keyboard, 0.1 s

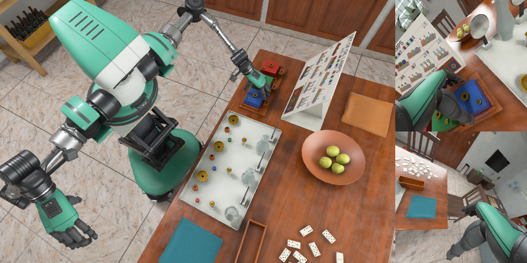R -378 657 97, 0 100 0, 53 0 -85, 96, tips 15 -12 123, 21 106 124, 4 106 125, -13 107 122, -28 104 102. L 190 1006 741, 1 100 2, -87 0 49, 93, tips 14 6 124, 21 -102 125, 4 -101 126, -12 -101 122, -27 -96 107. Base. Camera 1092, -9 88 47, 99 10 0

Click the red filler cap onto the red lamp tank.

L> r1 z3
